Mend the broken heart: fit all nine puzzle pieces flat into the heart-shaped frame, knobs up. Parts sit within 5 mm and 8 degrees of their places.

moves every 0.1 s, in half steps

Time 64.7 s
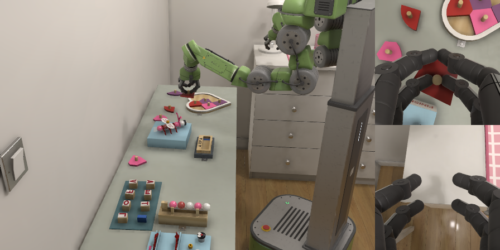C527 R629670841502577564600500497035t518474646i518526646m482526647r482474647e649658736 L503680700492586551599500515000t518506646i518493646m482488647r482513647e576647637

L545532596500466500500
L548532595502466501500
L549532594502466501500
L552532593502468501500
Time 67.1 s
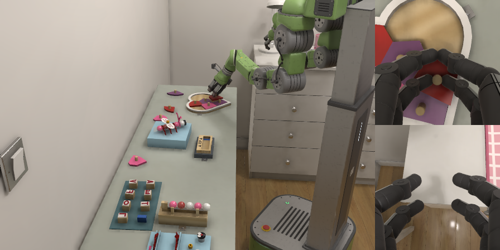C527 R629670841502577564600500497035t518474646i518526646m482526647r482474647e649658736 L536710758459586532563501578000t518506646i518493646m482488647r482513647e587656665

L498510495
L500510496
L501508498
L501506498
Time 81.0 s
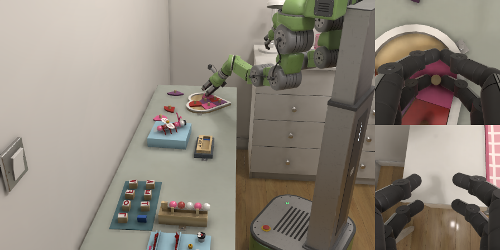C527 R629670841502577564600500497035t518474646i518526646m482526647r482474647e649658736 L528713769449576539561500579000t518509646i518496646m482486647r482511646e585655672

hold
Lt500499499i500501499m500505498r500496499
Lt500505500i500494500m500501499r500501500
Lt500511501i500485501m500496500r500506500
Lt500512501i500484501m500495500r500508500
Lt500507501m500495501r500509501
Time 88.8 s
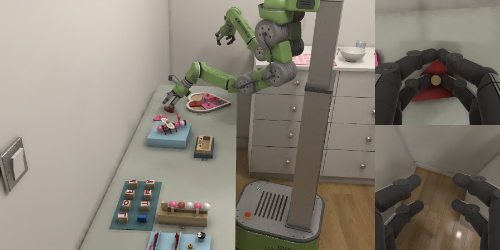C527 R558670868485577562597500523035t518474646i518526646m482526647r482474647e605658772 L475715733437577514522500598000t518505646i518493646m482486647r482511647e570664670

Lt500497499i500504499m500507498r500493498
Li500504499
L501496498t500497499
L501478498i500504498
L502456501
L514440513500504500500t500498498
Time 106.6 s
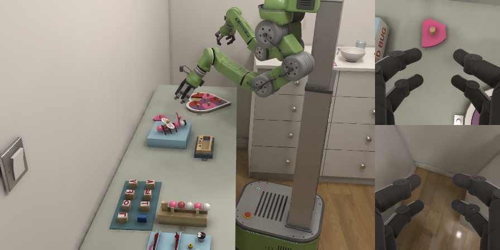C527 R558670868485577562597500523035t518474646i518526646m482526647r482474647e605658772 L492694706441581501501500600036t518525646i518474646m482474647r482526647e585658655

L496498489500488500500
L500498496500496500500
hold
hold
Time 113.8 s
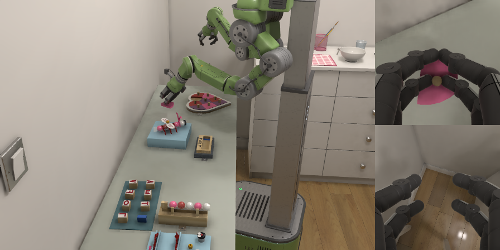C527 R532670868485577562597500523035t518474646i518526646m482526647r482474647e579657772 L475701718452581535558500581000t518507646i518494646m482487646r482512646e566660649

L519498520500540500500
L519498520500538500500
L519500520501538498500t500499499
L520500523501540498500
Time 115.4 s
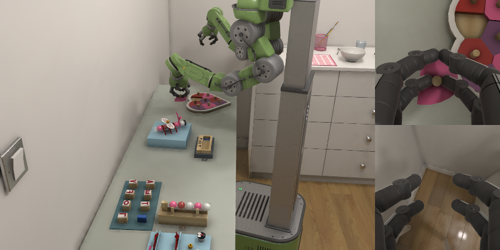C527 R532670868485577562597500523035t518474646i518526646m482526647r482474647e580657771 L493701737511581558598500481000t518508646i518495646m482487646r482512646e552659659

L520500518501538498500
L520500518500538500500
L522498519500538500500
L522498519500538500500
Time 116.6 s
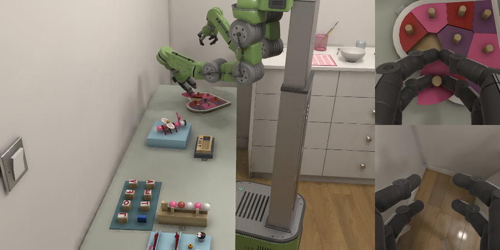C527 R532670868485577562597500523035t518474646i518526646m482526647r482474647e580657771 L507701750551581530551500414000t518508646i518495646m482487646r482512646e533651678

L520500518500538500500
L518500517500538500500
L516500514502538501500
L516500514502538501500
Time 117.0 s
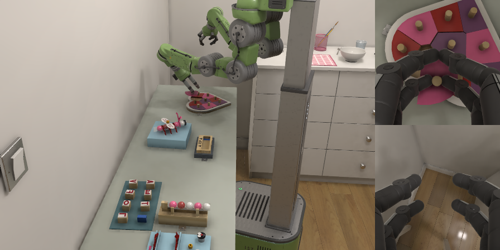C527 R532670868485577562597500523035t518474646i518526646m482526647r482474647e580657771 L511701753557581515525500403000t518508646i518495646m482487646r482512646e529647687

L515500511500538500500
L515500511500538500500
L513502510500538500500
L513504510500534500500
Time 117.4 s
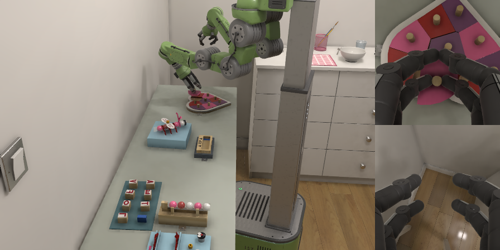C527 R532670868485577562597500523035t518474646i518526646m482526647r482474647e580657771 L513702755559581498497500400000t518508646i518495646m482487646r482512646e525643696

L516510514500526500500
L518520517502516501500
L516530514502506501500
L508534506
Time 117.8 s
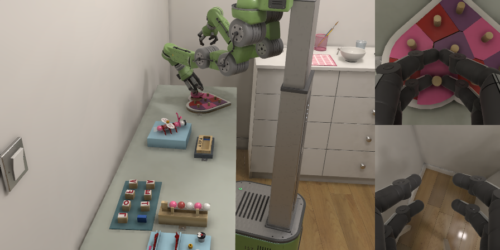C527 R532670868485577562597500523035t518474646i518526646m482526647r482474647e580657771 L516707759559580492487500401000t518508646i518495646m482487646r482512646e525643702

L504524500
hold
hold
hold
L501498498
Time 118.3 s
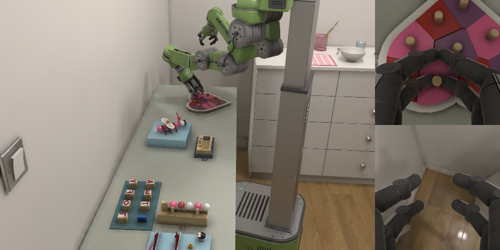C527 R532670868485577562597500523035t518474646i518526646m482526647r482474647e580657771 L517709759559581493487500401000t518508646i518495646m482487646r482512646e525645702

hold
L499500497
L499504497
L499506497
L501506498
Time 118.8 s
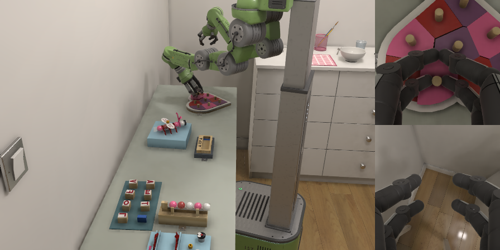C527 R532670868485577562597500523035t518474646i518526646m482526647r482474647e580657771 L516711759559581493488500401000t518508646i518495646m482487646r482512646e525646702

L502506496
L502508496
L502508496
L501506498
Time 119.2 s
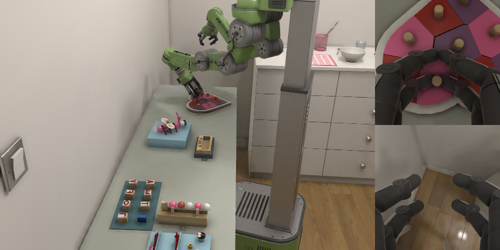C527 R532670868485577562597500523035t518474646i518526646m482526647r482474647e580657771 L516712759559581493487500401000t518508646i518495646m482487646r482512646e525647702

L501504498
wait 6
L502498496
hold
hold
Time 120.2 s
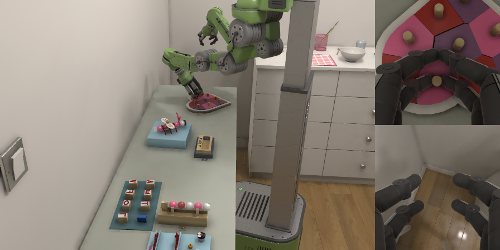C527 R532670868485577562597500523035t518474646i518526646m482526647r482474647e580657771 L516713759559581493488500401000t518508646i518495646m482487646r482512646e525647702

hold
Lt500501500i500500499m500503499r500498499
Lt500507500i500492500m500498500r500503500
Lt500511500i500487500m500494500r500507500
Li500487501m500493500
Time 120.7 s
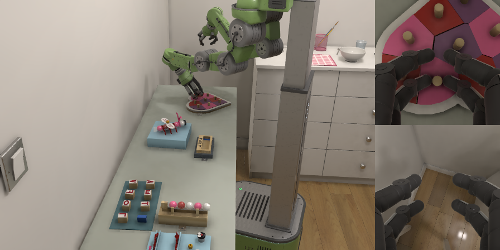C527 R532670868485577562597500523035t518474646i518526646m482526647r482474647e580657771 L516713759559581493488500401014t518516646i518486646m482484646r482516646e525647702

Li500492501
Lm500498500
hold
Re499498502 L502494496e499506502
L502478496e500498500
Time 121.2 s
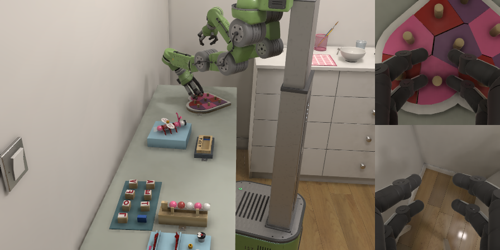C527 R532670868485577562597500523035t518474646i518526646m482526647r482474647e580657771 L516713759559581493488500401022t518519646i518481647m482480646r482519646e525647702

Re500498500 L504458497e503484499
L511432496
L525416494t500504500i500496500m500497500r500503500
L545410493t500507500i500493500m500494500r500507500
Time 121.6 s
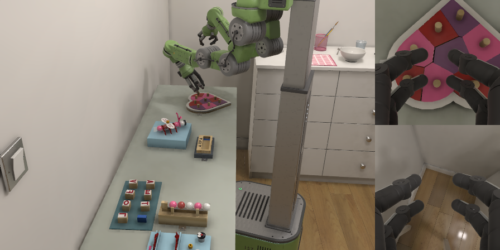C527 R532670868485577562597500523035t518474646i518526646m482526647r482474647e580656771 L518700759558581493488501401024t518520646i518480647m482480646r482520646e527641700

L562416489
Re499502502 L574426488e541464477
L578436488m500498500
Re499502502 L565450488e533480482
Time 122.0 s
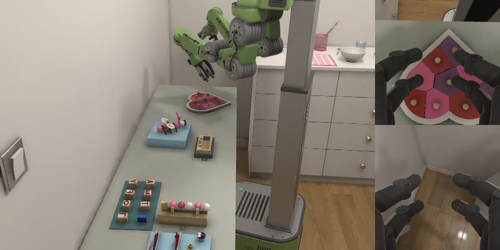C527 R532670868485577562597500523035t518474646i518526646m482526647r482474647e580657771 L532685757558581494488501401035t518526646i518474647m482475646r482526646e536634695

Re499504502 L546466491e523488489
L524482496e510496498
L510494498
hold
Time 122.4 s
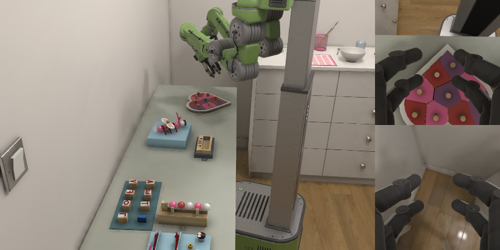C527 R532670868485577562597500523035t518474646i518526646m482526647r482474647e579657772 L538680756558581493488500401036t518526646i518474647m482474646r482526646e539632693

hold
hold
hold
hold
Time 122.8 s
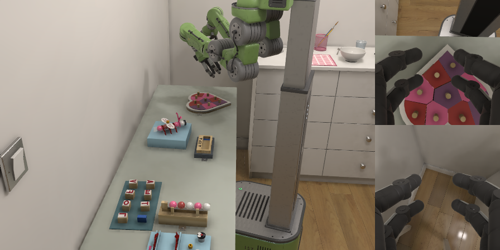C527 R532670868485577562597500523035t518474646i518526646m482526647r482474647e579657772 L538680756559581493488500401036t518526646i518474647m482474646r482526646e539632693

hold
hold
hold
hold
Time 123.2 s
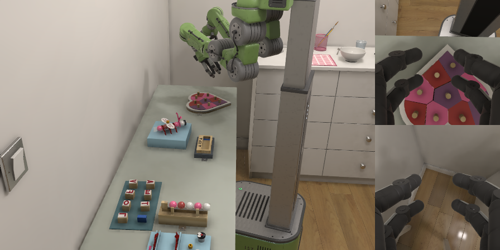C527 R532670868485577562597500523035t518474646i518526646m482526647r482474647e579657772 L538680756559581493488500401036t518526646i518474647m482474646r482526646e539632693

L502498496
done
